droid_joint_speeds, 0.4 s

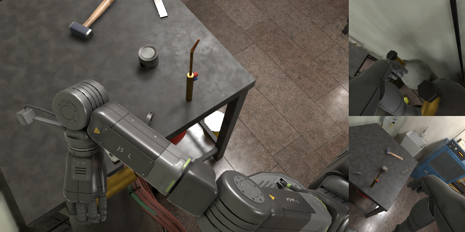R joints 149 6 -73 65 103 -115 66, 303 22 1539, 0 0 -100, 100 0 0, 96, tips 15 -12 123, 21 106 124, 4 106 125, -13 107 122, -28 104 102. L joints -31 142 16 51 103 -115 110, 388 591 1349, 2 1 -100, 69 -72 0, 85, tips 15 3 124, 21 -97 125, 4 -97 125, -12 -98 122, -28 -98 106. Torso joints 385. Camera 150 552 2019, 33 -28 -90, -66 -75 -1

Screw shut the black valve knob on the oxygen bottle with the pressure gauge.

[0.00, 0.00, 0.00, 0.01, 0.00, 0.00, 0.01, 0.00, 0.000, 0.000, 0.000, 0.000, 0.000, 0.000, 0.000, 0.000, 0.000, 0.000, 0.000, 0.000, 0.000, 0.000, 0.000, -0.20, 0.16, -0.37, -0.30, 0.42, 0.02, -0.01, 0.11, 0.000, 0.000, 0.000, 0.000, 0.000, 0.000, 0.000, 0.000, 0.000, 0.000, 0.000, 0.000, 0.000, 0.000, 0.000, 0.002]
